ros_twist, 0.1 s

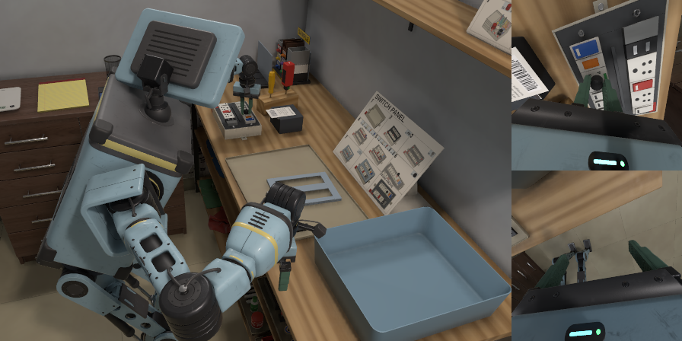R 401 -335 194, 0 0 -100, 0 -100 0, 110. L 439 673 79, 0 1 -100, -94 34 0, 22. Base. Camera 216 -1066 1027, 13 80 -59, 99 -13 4

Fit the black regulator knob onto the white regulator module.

right_twist: {linear: {x: 0.000, y: 0.000, z: 0.000}, angular: {x: 0.00, y: 0.00, z: 0.00}}
right_gripper: {position: 0.110}
left_twist: {linear: {x: -0.008, y: 0.005, z: 0.000}, angular: {x: -0.01, y: -0.03, z: 0.00}}
left_gripper: {position: 0.032}
cmd_vel: {linear: {x: 0.000, y: 0.000}, angular: {z: 0.00}}
